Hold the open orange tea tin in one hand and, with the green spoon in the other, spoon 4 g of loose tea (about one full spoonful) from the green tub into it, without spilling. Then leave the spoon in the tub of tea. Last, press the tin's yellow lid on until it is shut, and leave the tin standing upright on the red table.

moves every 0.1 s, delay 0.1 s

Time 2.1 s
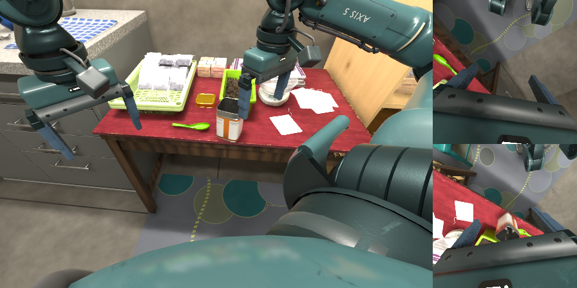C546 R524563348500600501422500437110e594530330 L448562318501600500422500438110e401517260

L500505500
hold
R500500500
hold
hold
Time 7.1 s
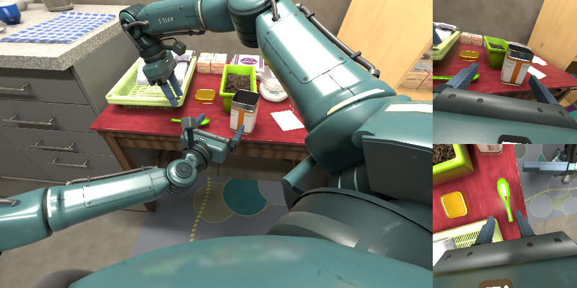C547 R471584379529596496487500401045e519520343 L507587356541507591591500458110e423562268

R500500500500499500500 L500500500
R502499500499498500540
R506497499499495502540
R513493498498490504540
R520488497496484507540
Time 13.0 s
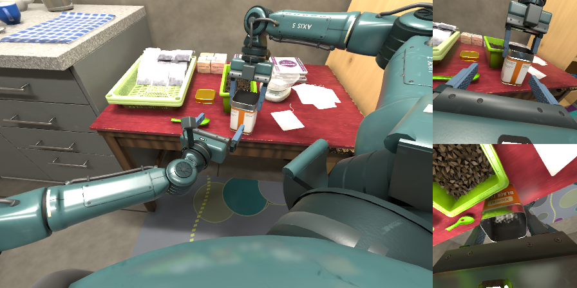C547 R523586373491597476593500464074e585530337 L507587356542507591591500458110e422562268

R499496499 L498501504500503500500
R495493499500502500500 L496501506500505500500
R491491499500504500500 L496501506500507500500
R485491499500506500500 L495502507500507500500
R481492500500507500500 L497502506500506500500
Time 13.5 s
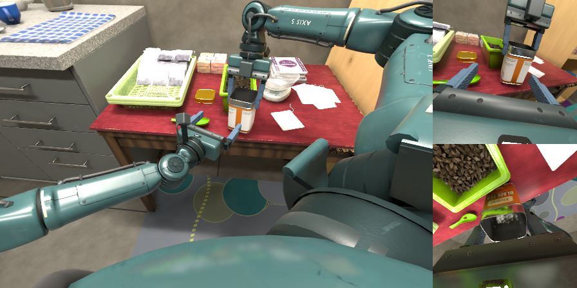C547 R519582372490597476591500459074e584529337 L505588359550507586586500450110e421564267

R480494501500508499500 L499502506
R481495501500508500500 L502501506500501500500
R485497500500506500500 L506500509
R491498500500504500500 L508500513
R495499500 L511500517
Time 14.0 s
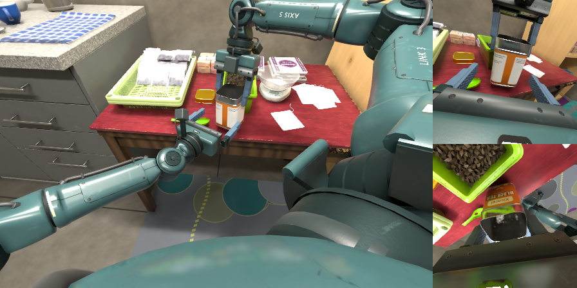C547 R511580372488597477586499448074e578526340 L507588364553507585585500447110e424566267

L512500519
L511500518
L509500515
L507500511
L505500507
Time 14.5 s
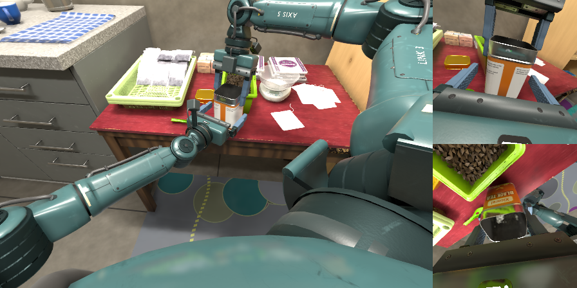C547 R510580372487597477585499448074e578526340 L512588372553507585585500447110e433569270

L502500504
hold
L500500500
hold
L500500500500500500494
hold
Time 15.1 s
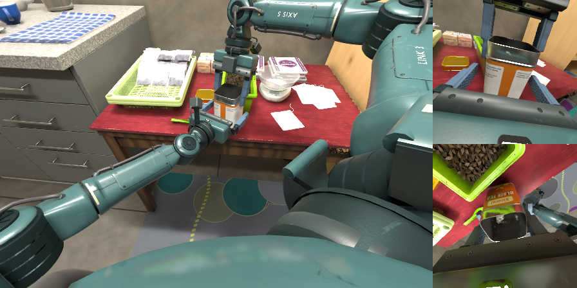C547 R511580372487597477585499448074e578526340 L513588373553507585585500447109e436570270

L500500500500500500494
hold
L500500500500500500494
hold
L500500500500500500494
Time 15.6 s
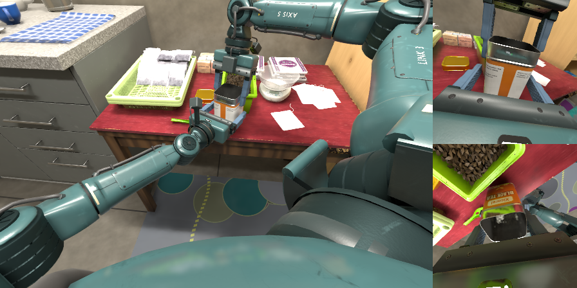C547 R511580372487597477585499448074e578526340 L513588373553507585585500447093e436570270

hold
L500500500500500500494
hold
L500500500500500500494
hold
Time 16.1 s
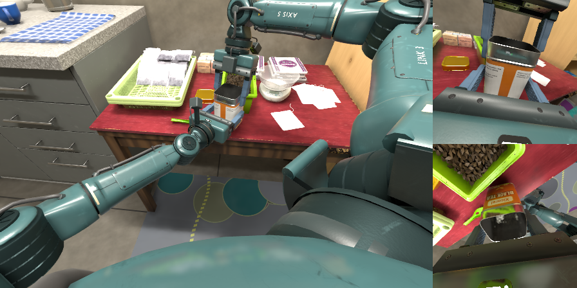C547 R511580372487597477585499448074e578526340 L513588373553507585585500447081e436570270

L500500500500500500494
hold
hold
hold
R500500500500500500522 L499500500500500500494
hold
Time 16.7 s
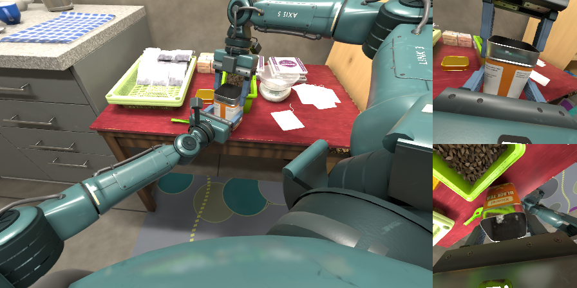C547 R510580372487597477585499448074e578526340 L513588373553507585585500447074e436570270

hold
hold
hold
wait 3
R500496500
R500491500
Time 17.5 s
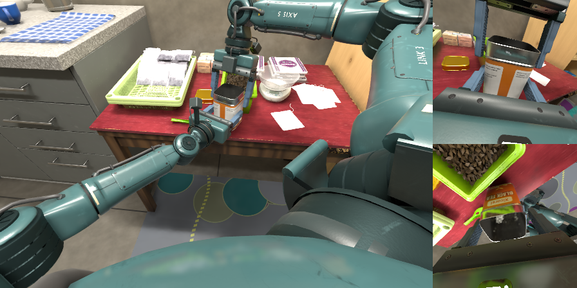C547 R511580372487597477585499448096e578526340 L513589373553507585585500447074e436570270

R500483500
R499477501500501499500
R493474501501505498500
R487476502503509496460
R479483503504515492460
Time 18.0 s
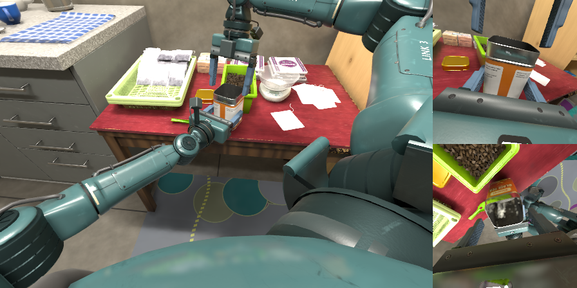C547 R509570373488597479583498444095e577523340 L513589373553507585585500447074e436570270

R472491505505520490460e470479506
R465499505506524488460
R463504505507527487460
R461508505507528487460
R462510505507527487468
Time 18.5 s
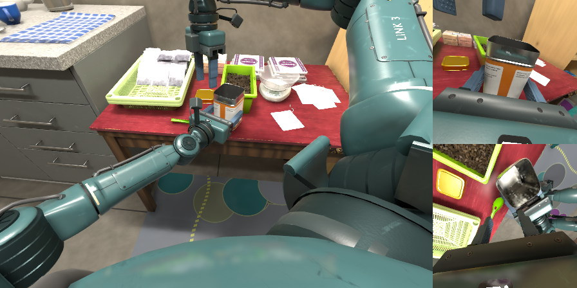C547 R492567375502600491553491415050e560514343 L513589373553507585585500447074e436570270

R464514505507527487500
R467519504507527487500 L500499500
R470523503507525488500
R474526502506523489500
R480527502505518492500
